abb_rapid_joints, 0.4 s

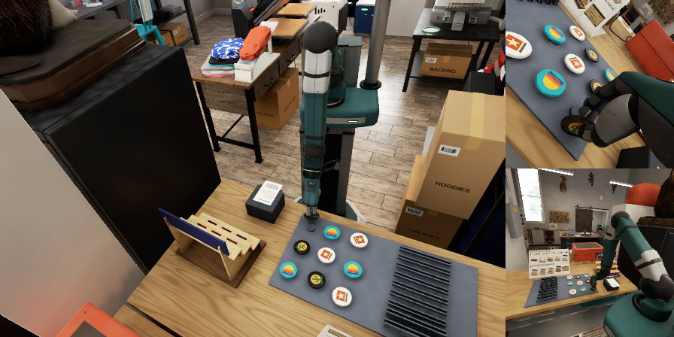R joints 4 40 135 -32 0, 487 -18 944, 0 0 -100, 100 -8 0, 13, tips 15 32 124, 24 60 125, 6 60 125. Torso joints 782. Base. Camera 1194 41 1845, -69 -26 -68, -23 96 -13
MoveAbsJ [4.5,39.7,135.1,-31.6,-0.1], vmax, fine, tool0;
g_MoveTo 13.5;
Set_thumb [14.7,31.9,124.0];
Set_index [23.7,60.3,124.9];
Set_middle [6.5,60.5,124.8];
Set_torso [781.6];
Set_base [0.0,0.0,0.0];

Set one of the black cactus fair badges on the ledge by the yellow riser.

g_MoveTo 6.5;
Set_thumb [14.7,36.4,124.0];
Set_index [23.7,57.7,124.9];
Set_middle [6.0,56.9,124.9];
Set_base [0.1,0.0,0.0];
